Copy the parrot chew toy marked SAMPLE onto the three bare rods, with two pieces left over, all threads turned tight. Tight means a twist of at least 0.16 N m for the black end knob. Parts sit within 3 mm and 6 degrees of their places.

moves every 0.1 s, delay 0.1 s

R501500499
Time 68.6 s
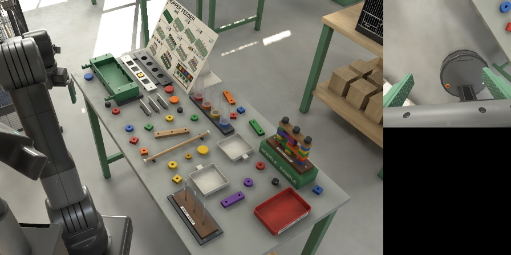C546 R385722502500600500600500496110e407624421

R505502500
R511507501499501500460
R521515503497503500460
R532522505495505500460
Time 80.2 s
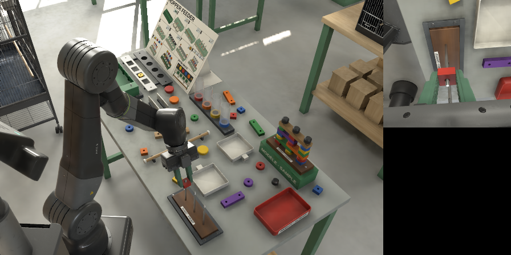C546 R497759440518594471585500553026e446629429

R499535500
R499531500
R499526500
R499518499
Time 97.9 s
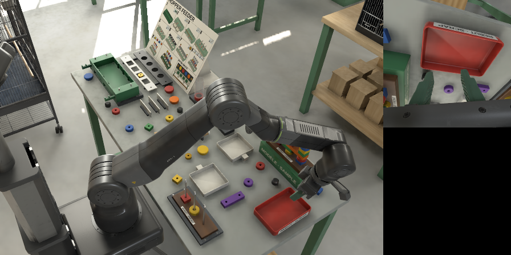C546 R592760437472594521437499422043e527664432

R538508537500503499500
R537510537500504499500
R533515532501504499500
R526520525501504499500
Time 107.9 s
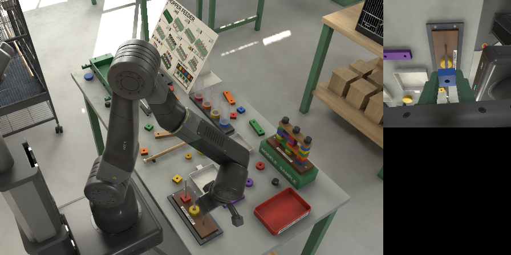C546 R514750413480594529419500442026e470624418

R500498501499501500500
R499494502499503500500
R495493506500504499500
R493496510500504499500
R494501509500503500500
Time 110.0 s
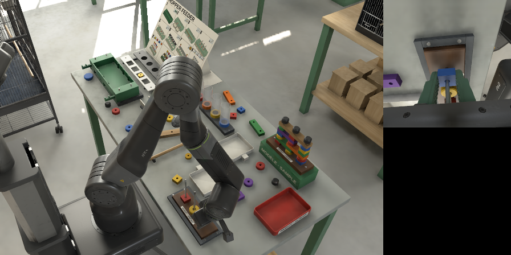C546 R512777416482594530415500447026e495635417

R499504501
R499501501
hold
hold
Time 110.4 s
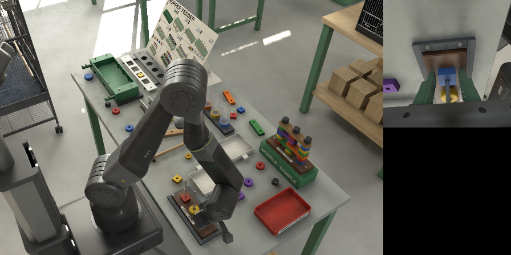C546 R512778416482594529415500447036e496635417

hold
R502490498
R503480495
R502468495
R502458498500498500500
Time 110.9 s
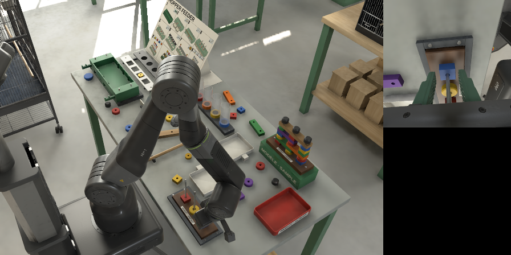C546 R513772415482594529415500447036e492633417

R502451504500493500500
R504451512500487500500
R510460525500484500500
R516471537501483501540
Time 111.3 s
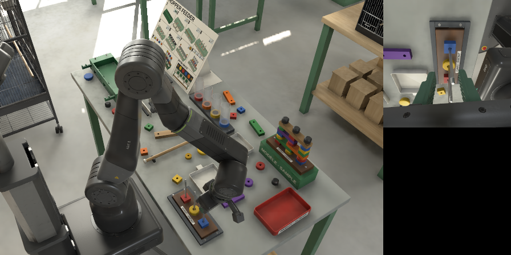C546 R516750420478594525425500434036e470624421

R520483546501484501540
R522492549500486500540
R522496550500486500540
R522497549501487500540
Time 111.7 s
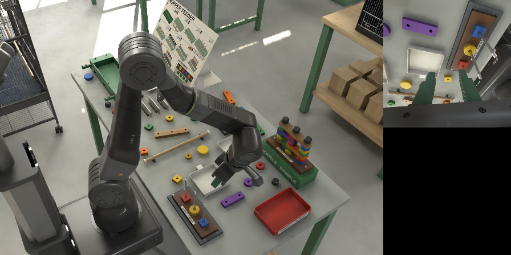C546 R524745437473594520440499420048e472625427

R522498549501487500540
R522497549501487500526
R522497550501487500500
R522497549501487500500
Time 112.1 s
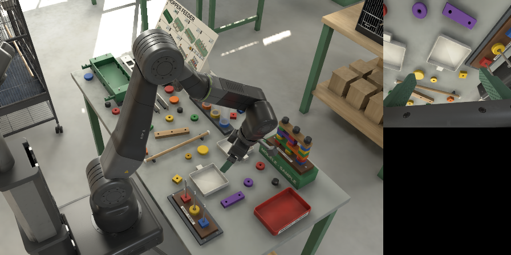C546 R536743462469594514459500409102e483630440

R521498549501487500500
R521497548500487500500
R521497548500487500500
R522497548501487500500
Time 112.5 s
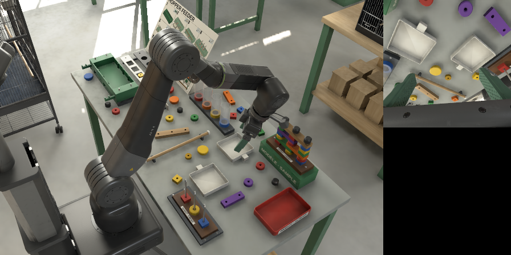C546 R546742483466594506479499402102e491638453

R522497548501487500500
R522497547501487499500
R522497547501487499500
R522496548501487500500
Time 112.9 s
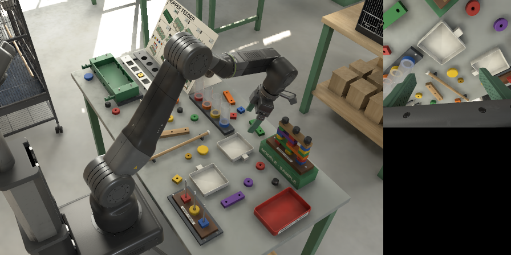C546 R557741504466594500499500400102e500649466

R522498548500487500500
R521502546500487500500
R520513542501485500500
R518526535501483500500
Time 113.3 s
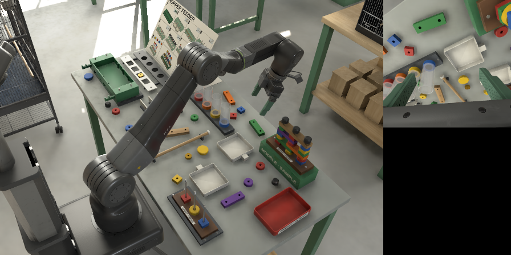C546 R565741523466594494517500402102e506663478

R511540523500484500500
R505549510500488500500
R502549503501493499500
R500544499
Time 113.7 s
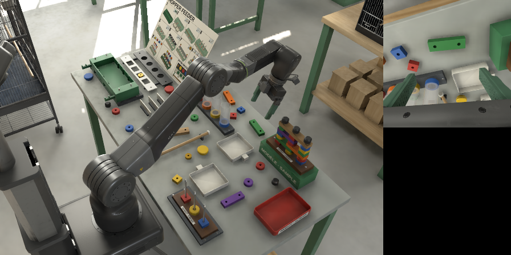C546 R570763532468594486539500408102e513686490

R499532498
R500519499
R500508499
hold
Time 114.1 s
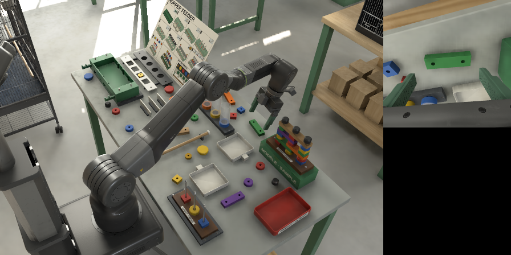C546 R570773532468594487539500408102e514690491

hold
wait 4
R500499498
hold
hold
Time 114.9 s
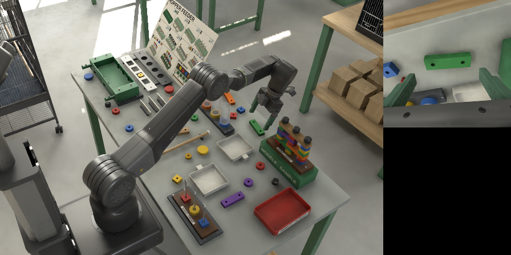C546 R570773531469594487539500408102e514690491

hold
R499505498
R499512497
R499517498
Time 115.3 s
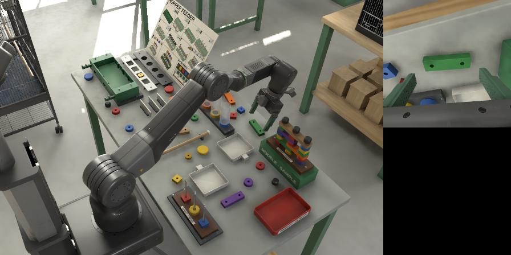C546 R570775531469594487539500408102e514690491

R499518499
R499516499
R499511499
R499505498
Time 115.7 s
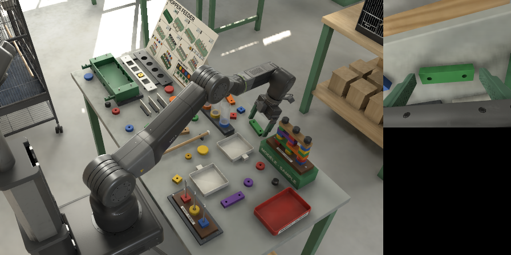C546 R570782531469594487539500408102e515693492

R499501499
hold
R499499499500500500460
R500499499500500500460
R500499499500500500460
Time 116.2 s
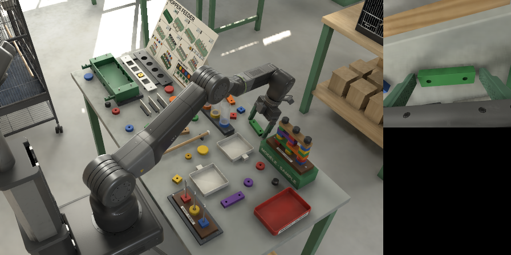C546 R570783531469594487539500408089e515694492

R499500499500500500460
R499499499500500500490
R499499499500500500490
R499499499500500500490
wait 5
R500490499
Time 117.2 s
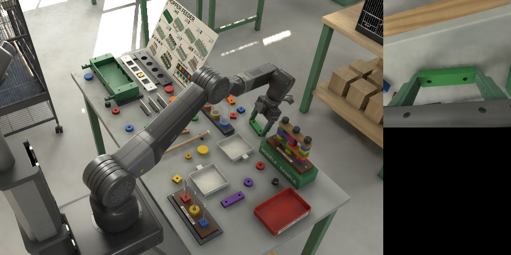C546 R570783531468594487539500408085e515694492

R500478499
R499462499
R499450499
R499445499
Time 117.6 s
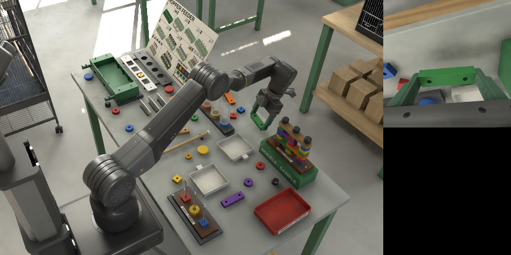C546 R570768531469594487539500408085e513687490

R499446497
R494448491500499500500
R488452483500498500500
R480465470500497501500
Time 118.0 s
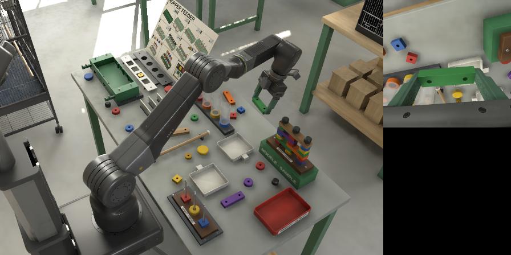C546 R568745527469594486540500408085e508673485

R474481460500497501500
R471493455500498500500
R470500454499498500500
R470503454499498500500
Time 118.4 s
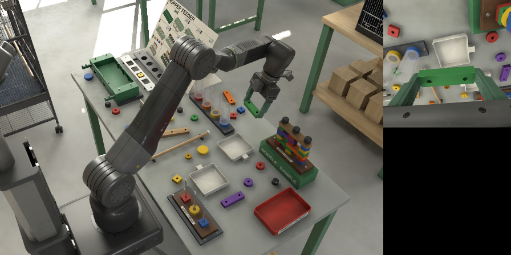C546 R555741509469594485543500410085e498653473

R469503455500498500500
R469502455500498500500
R470502454
R470503454499498500500
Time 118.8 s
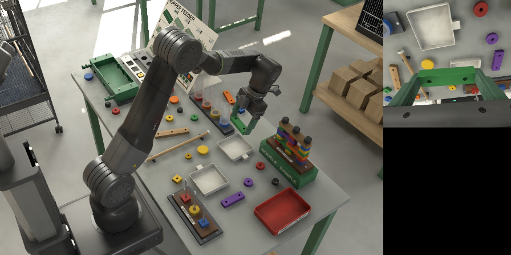C546 R541743489470594485546500411085e489640461

R469503455
R469503455500498500500
R470503454500498500500
R470503455500498500500
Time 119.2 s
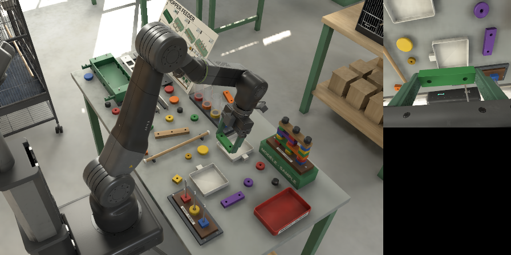C546 R528744469470594484548500413085e479631450

R470503455499498500500
R469502455499498500500
R469502455500498501500
R471503458500498501500
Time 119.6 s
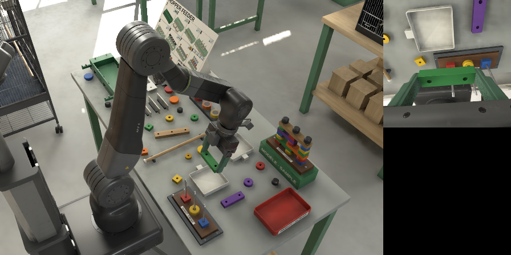C546 R514746449470594483551501414085e469625439

R475503463499498500500
R482501473
R489500484
R495500493
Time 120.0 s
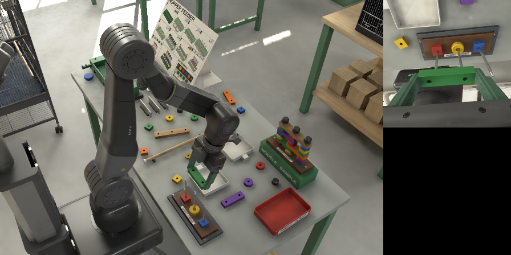C546 R506747437471594482552500415085e463623434

hold
R500500500
hold
hold
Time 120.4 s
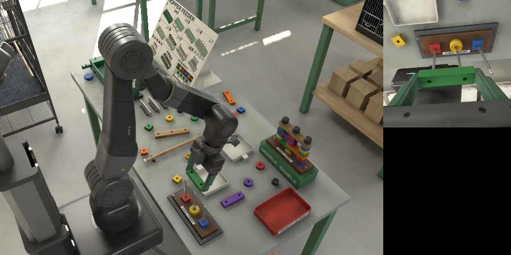C546 R506747436471594482553500415085e463623433

hold
hold
R499500501
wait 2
R500500500
hold
R496500498
R490501494500499500500
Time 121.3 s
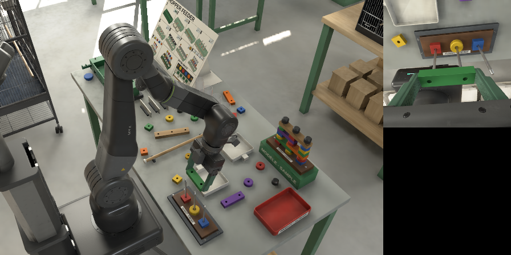C546 R505747437471594482553500415085e462623433

R487503492
R490505493
R494506496
R498506499
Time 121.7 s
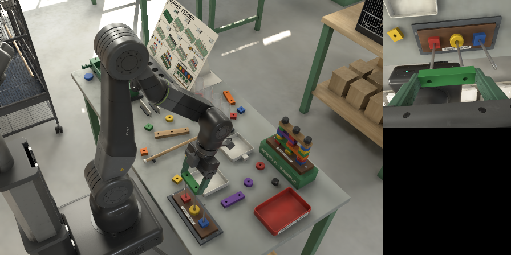C546 R501749434471594482553500415085e461622433

R499505500
hold
hold
hold
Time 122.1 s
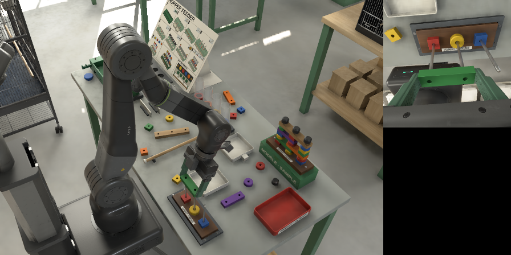C546 R501751434471594481553500415085e462623433

R500509500
R500520500
R500530500
R500536500
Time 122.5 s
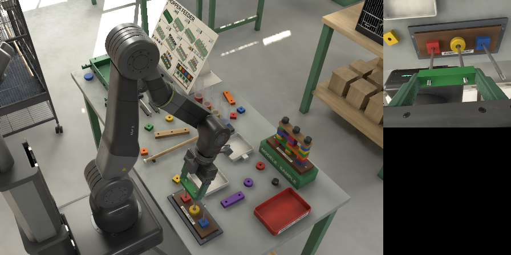C546 R501757434471594481553500415085e466624435

R500537500
R500533500
R499523500
R499513500501500499510
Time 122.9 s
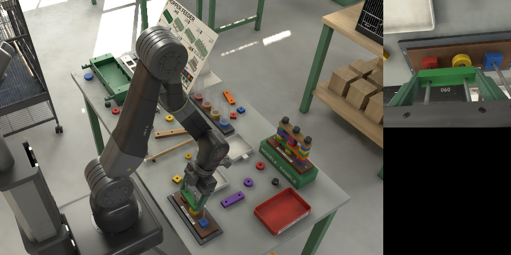C546 R501772434470594481553500415085e482631444

R499505500
hold
hold
hold
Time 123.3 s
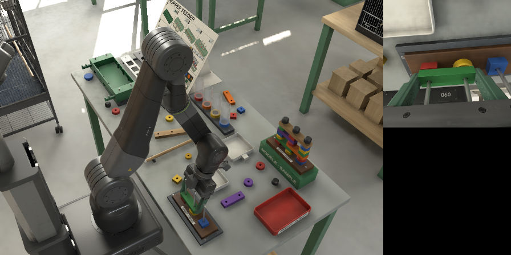C546 R501774434471594482553500415095e485633446

hold
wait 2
R502492501
R505481503
R504469503
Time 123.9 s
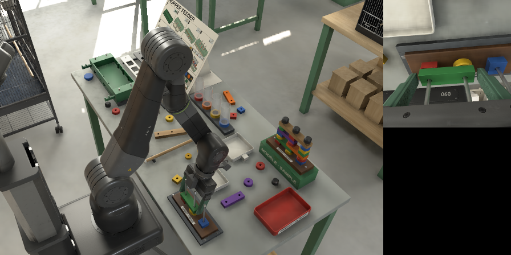C546 R502772434471594482553500415095e482631444

R502460502
R500453503500505500500
R496451506499510501500
R489458515499514501500
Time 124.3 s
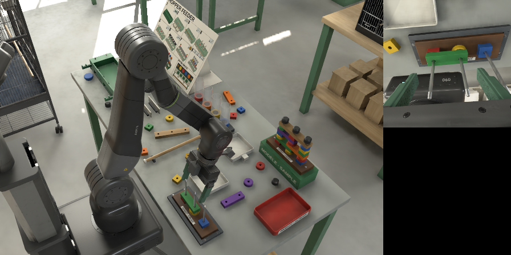C546 R502753436471594484549500413095e463623434

R481468525500517500460
R474484534500517500460
R470497540500516501460
R469505543500516501500
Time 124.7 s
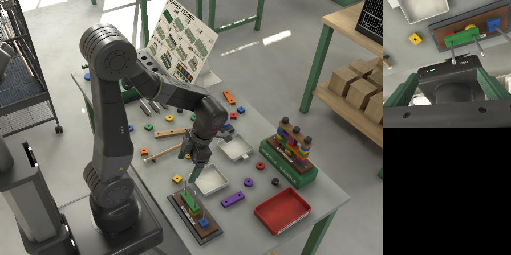C546 R495742446468594490529499404095e453621430

R468508544501515501460
R468510544501515501481
R468510544501515500500
R468510544501515500500
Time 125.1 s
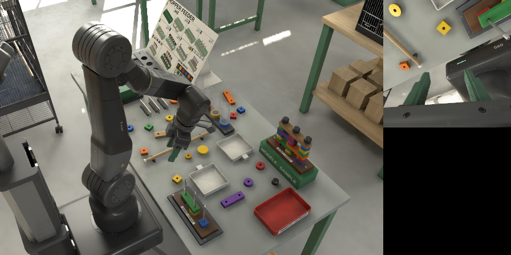C546 R480746468466594498504499400051e450621434

R468510543501515501500
R469510543501514501500
R469510544501514500500
R468510544501515500500
